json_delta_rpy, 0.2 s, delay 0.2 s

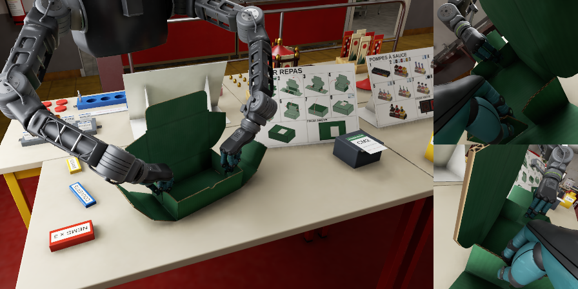R 517 -200 855, -21 10 -97, 8 99 9, 0, tips 15 41 124, 23 52 126, 5 53 125, -10 43 56. L 571 36 856, 1 -4 -100, 6 100 -4, 0, tips 14 -39 124, 24 -51 125, 8 -51 123, -10 -40 61. Base. Camera 1238 -548 1474, -67 53 -51, 63 77 -3

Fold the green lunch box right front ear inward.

{"left": {"thumb": {"thumb_x": 0.9, "thumb_y": 0.2, "thumb_z": -0.5}}}
